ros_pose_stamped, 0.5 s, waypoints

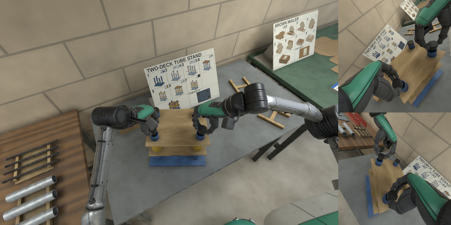R 546 11 269, -6 13 -99, 91 41 0, 25, tips 15 25 124, 23 65 126, 6 65 125, -10 43 56, -22 42 51. L 629 177 270, -10 -10 -99, -70 71 0, 25, tips 14 -25 124, 24 -65 125, 6 -66 126, -10 -43 56, -22 -42 51. Base. Camera 308 238 770, 57 -24 -79, -43 -90 -4
right_pose: {position: {x: 0.5460, y: 0.0112, z: 0.2692}, orientation: {x: -0.542, y: -0.837, z: -0.037, w: 0.060}}
right_gripper: {position: 0.0254}
right_thumb: {thumb_x: 0.0151, thumb_y: 0.0248, thumb_z: 0.1242}
right_index: {index_x: 0.0234, index_y: 0.0652, index_z: 0.1258}
right_middle: {middle_x: 0.0063, middle_y: 0.0653, middle_z: 0.1251}
right_ring: {ring_x: -0.0103, ring_y: 0.0432, ring_z: 0.0561}
right_little: {little_x: -0.0221, little_y: 0.0420, little_z: 0.0511}
left_pose: {position: {x: 0.6293, y: 0.1765, z: 0.2699}, orientation: {x: 0.380, y: -0.923, z: 0.026, w: 0.064}}
left_gripper: {position: 0.0253}
left_thumb: {thumb_x: 0.0143, thumb_y: -0.0248, thumb_z: 0.1243}
left_index: {index_x: 0.0240, index_y: -0.0646, index_z: 0.1253}
left_middle: {middle_x: 0.0061, middle_y: -0.0655, middle_z: 0.1261}
left_ring: {ring_x: -0.0104, ring_y: -0.0431, ring_z: 0.0560}
left_little: {little_x: -0.0220, little_y: -0.0418, little_z: 0.0508}
base: {forward: 0.0000, left: 0.0000, turn_left: 0.000}

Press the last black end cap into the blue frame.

right_pose: {position: {x: 0.5482, y: 0.0119, z: 0.2639}, orientation: {x: -0.543, y: -0.837, z: -0.027, w: 0.065}}
right_gripper: {position: 0.0107}
right_thumb: {thumb_x: 0.0171, thumb_y: 0.0456, thumb_z: 0.1182}
right_index: {index_x: 0.0216, index_y: 0.0531, index_z: 0.1224}
right_middle: {middle_x: 0.0057, middle_y: 0.0564, middle_z: 0.1215}
right_ring: {ring_x: -0.0107, ring_y: 0.0427, ring_z: 0.0556}
right_little: {little_x: -0.0217, little_y: 0.0420, little_z: 0.0510}
left_pose: {position: {x: 0.6272, y: 0.1744, z: 0.2671}, orientation: {x: 0.381, y: -0.924, z: 0.004, w: 0.041}}
left_gripper: {position: 0.0098}
left_thumb: {thumb_x: 0.0161, thumb_y: -0.0391, thumb_z: 0.1211}
left_index: {index_x: 0.0227, index_y: -0.0564, index_z: 0.1231}
left_middle: {middle_x: 0.0059, middle_y: -0.0593, middle_z: 0.1242}
left_ring: {ring_x: -0.0107, ring_y: -0.0425, ring_z: 0.0558}
left_little: {little_x: -0.0216, little_y: -0.0418, little_z: 0.0507}
base: {forward: 0.0000, left: 0.0001, turn_left: 0.000}
